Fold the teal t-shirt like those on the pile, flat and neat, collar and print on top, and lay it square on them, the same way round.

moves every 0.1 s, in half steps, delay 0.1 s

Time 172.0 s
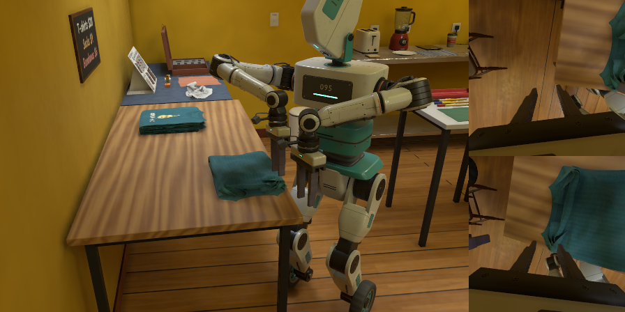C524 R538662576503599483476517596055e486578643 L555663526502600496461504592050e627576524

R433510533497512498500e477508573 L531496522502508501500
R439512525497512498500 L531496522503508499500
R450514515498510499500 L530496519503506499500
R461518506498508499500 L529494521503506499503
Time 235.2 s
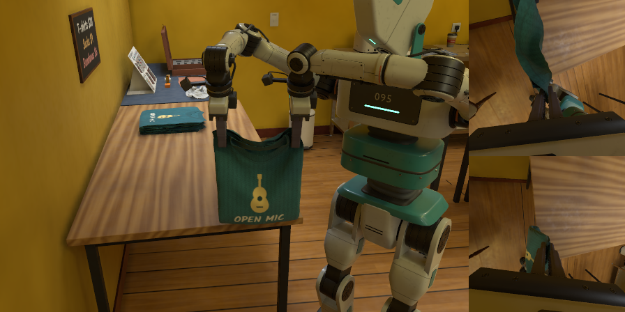C524 R490607517502596527508473596007e508542571 L542607513502596528508472596008e604546453

R510464478476512503500 L508464456474512502500
R515464476476514503500 L512462452475514505500
R520464472475514505500 L515464447475514505500
R522466468475514505500 L517468443475514505500
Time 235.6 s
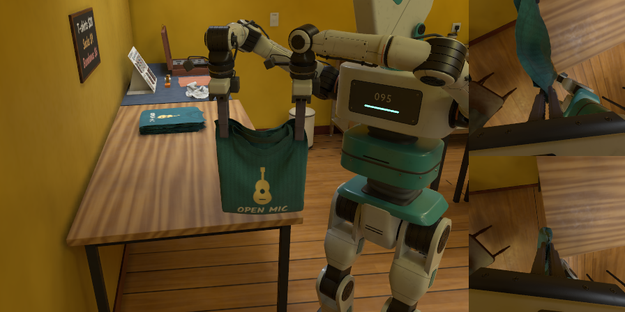C524 R492600513502599511516488598007e509541579 L543600505502599511516489598008e606539457

R524470468477514506500 L517472443475514505500
R525474466477514506500 L518474442477514506500
R525478466477514506500 L520478442478514506500e538470489
R525482466478514506500 L521482445478514506500e539472487
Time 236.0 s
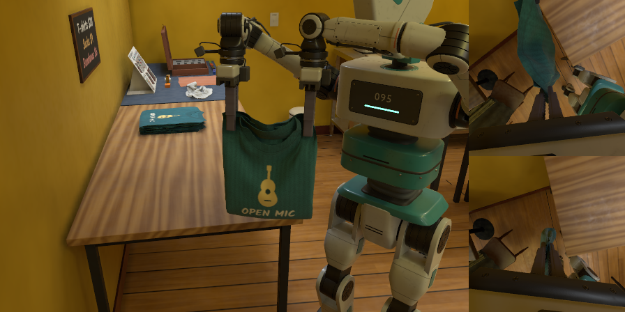C524 R497593506498600493526507596007e510539584 L547593493498600493527507596008e612533456

R527486467480512507500 L520486447478512506500
R527488467480512507500 L521488445478512506500
R528490465480512507500 L521490445480510507500
R528490465480510507500e511488506 L520490450482510508500
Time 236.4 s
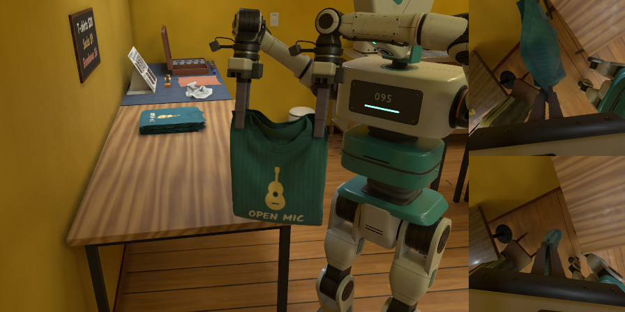C524 R503589498490597476536526590007e511538588 L552589479490597476536526590008e620528453

R527492467483508507500 L518492453485510508500
R524494472486508506500 L518494458486508506500
R522496476488508505500 L518496462486506504500
R519496478491506504500 L515496467489506503500
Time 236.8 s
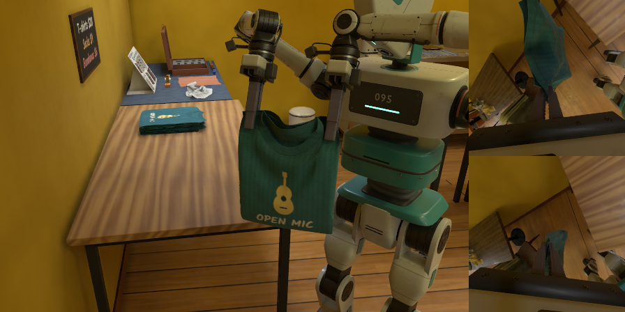C524 R509587491483592465540539583007e513536588 L556587468483592465540539583008e628526448

R518498480491504504500 L512498473491506504500
R516498483494504503500 L510500478494504503500
R511498488495504502500 L509500484495502502500
R507500490495502502500 L507498488496502503500
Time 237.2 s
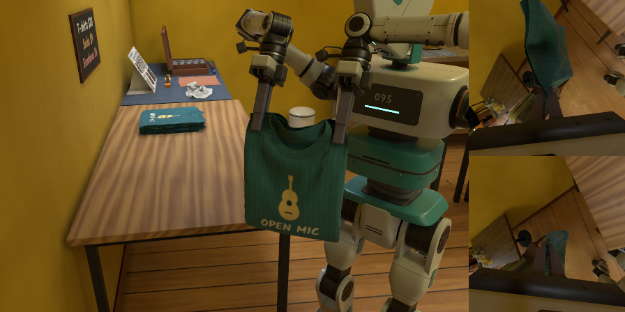C524 R513587486479589460542545579007e514534587 L559587462479589460542545578008e633526444

L504498493
hold
hold
hold
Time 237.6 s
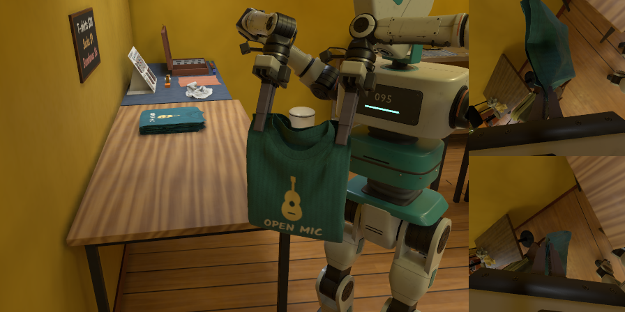C524 R514587485478588459542547577007e514533586 L560587460477588459543547577008e635526443

hold
hold
hold
L500500500
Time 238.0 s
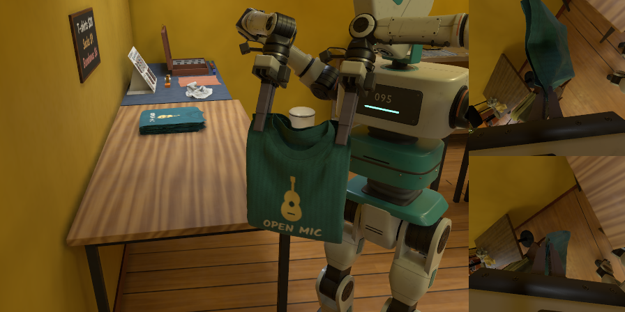C524 R514587485478588459543547577007e514533586 L560587460477588459542547577008e635526443

hold
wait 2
B498500496
B492500484
B483501467
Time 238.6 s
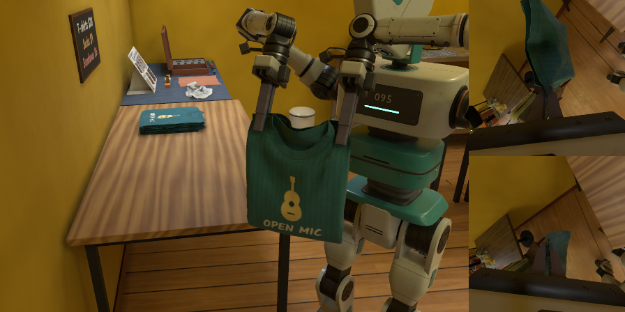C524 R514587485478588459543547577007e515533587 L559587461477588459543547577008e635526443

R502496505 B475501451
R501496507499502502500 L501496507 B470501440
B468502435
B468502435
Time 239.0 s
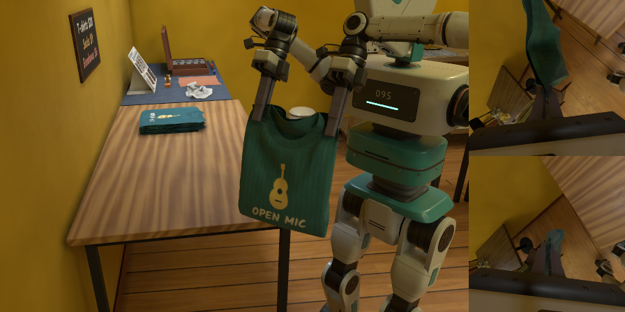C524 R514587508472588462553547570007e529533608 L556587477472588463553547571008e628526450

B471502441
B476501453
R500500498 B484501468
L499502496 B493500485
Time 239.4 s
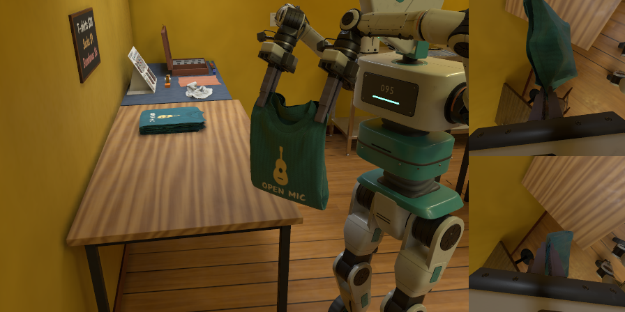C524 R519587535466588467564547561007e552533633 L555586498466588467564547561008e621526460

R497502493 L499502494 B499500495
B501500494
B501500488
R502498502500500500500 B500500481
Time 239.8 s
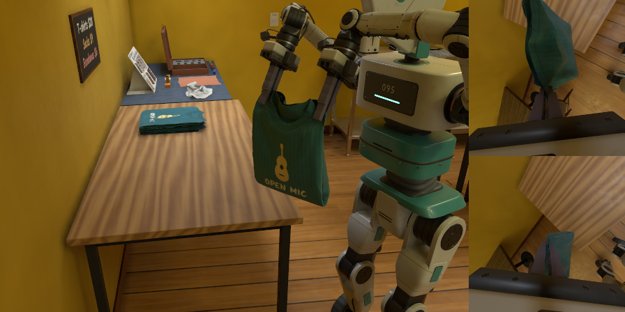C524 R521587542464588469567547558007e556533637 L555587503464588469567547558008e620526461

R502498502 B500500474
B500500468
R500500502 B500500463
L500500502 B500500458
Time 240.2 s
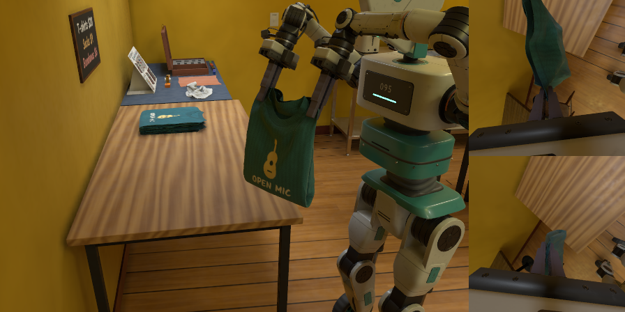C524 R520587551462588472571547553007e562533643 L551587510462588472571547553008e613526463

B500500453
B500500448
B500500443
B500500439
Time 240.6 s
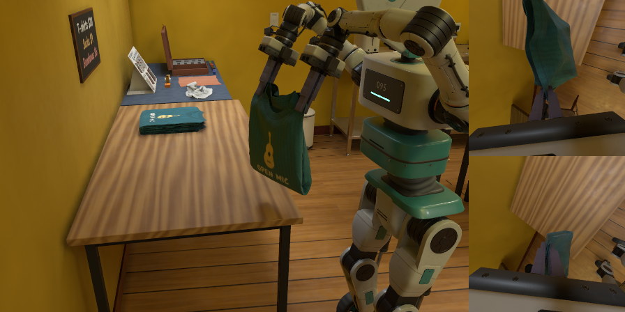C524 R520587570458588478578547542007e575533655 L545587524459588478577547542008e599526469

B500500435
L500500502 B500500431
R500500502 B500500428
B500500425
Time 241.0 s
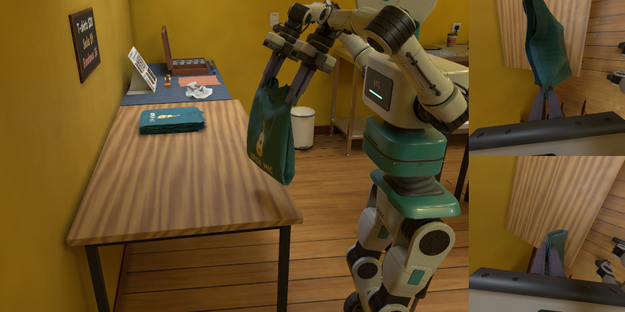C524 R524587591455588485584547528007e595533667 L541587542456588485584547529007e583526480

L500498500 B500500422
B500500420
L500498500500502500500 B500500419
B500500417
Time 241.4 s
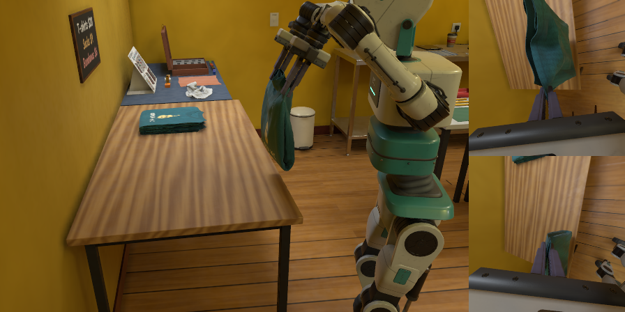C524 R537587622453588497588547505007e623533677 L540587571453588497588547506007e567526498

B500500416
B500500415
B500500415
B500500416
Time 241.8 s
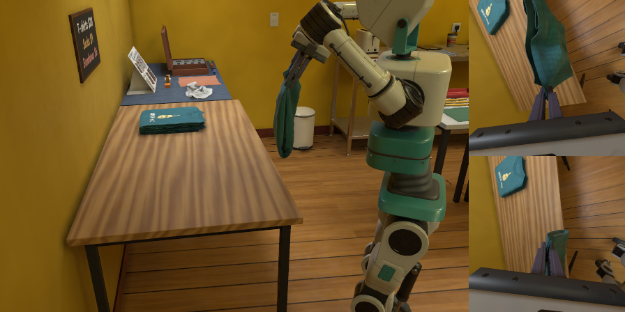C524 R554587645453588508587547486007e654533679 L546587594454588508587547485007e554526520

B500500417
B500500418
B500500419
B500500421
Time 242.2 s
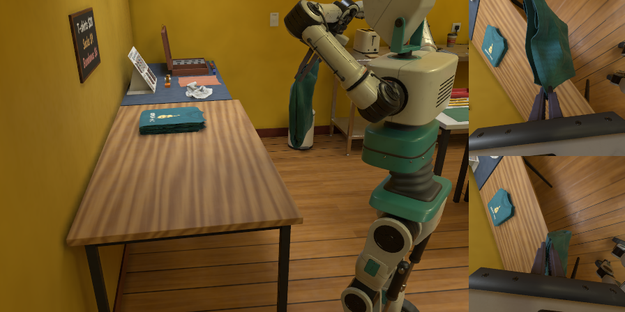C524 R583587668458588521579547461007e684533673 L561587622458588521579547461007e547526545

B500500424
B500500427
B500500430
B500500433
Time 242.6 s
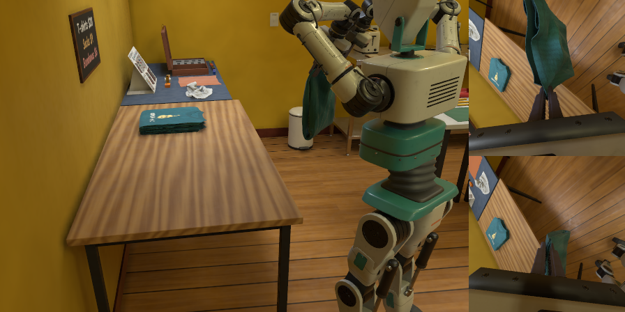C524 R611587680464588530568547444007e710533661 L578587640464588530568547444007e547526569

B500500437
B500500442
B500500447
B500500451
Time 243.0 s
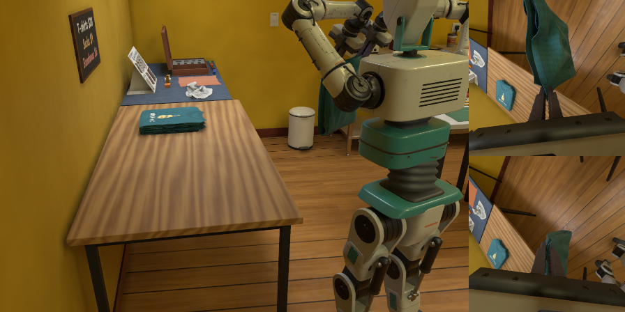C524 R633587685469588536557547433007e729533647 L594587651470588536557547433007e551526588

B500500456
R498498500 B500500461
L498500498 B500500467
B500500473
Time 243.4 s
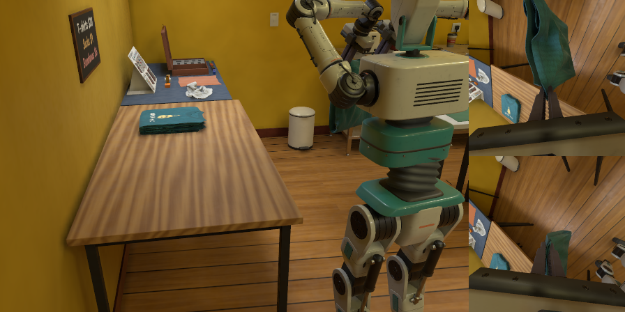C524 R653587685476588540546547425007e741533635 L609587658476588540546547424007e556526601

B500500479
B500500484
R498500500 L498500500 B500500490
hold
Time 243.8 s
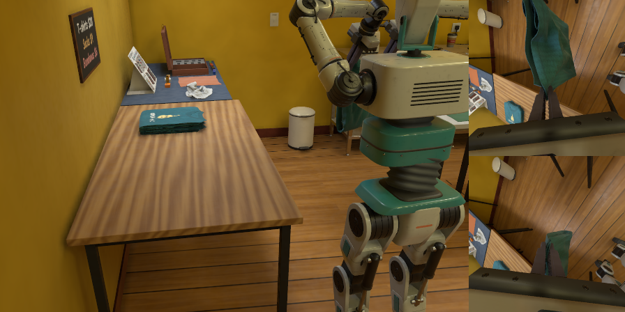C524 R661587685478588542541547422007e746533629 L616587661479588542541547421007e559526607

B504500500
B511500500
B519500500
B527500500
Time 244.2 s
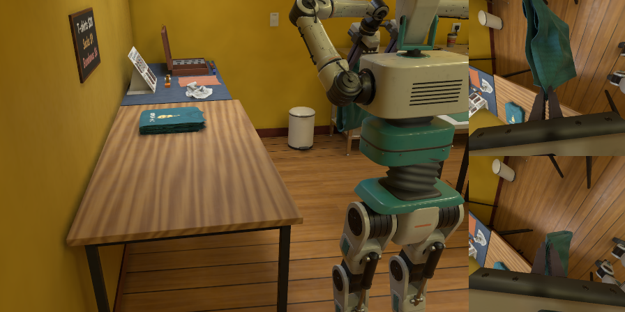C524 R662586686479588542540547422007e745533630 L616586662479588542540547421007e559526610

B535500499
B542500499
B547500500
B552500500
